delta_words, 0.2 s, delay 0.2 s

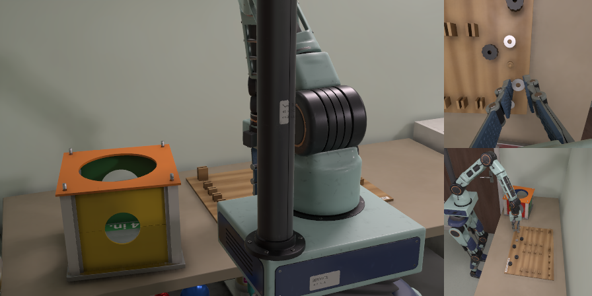R 88 611 1397, -2 100 0, 57 1 -82, 22. Base. Camera 696, -1 33 94, 100 2 0

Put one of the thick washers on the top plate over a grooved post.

R left 59 up 75 near 64 ccw 12 tipright 1 close 22 B500500500
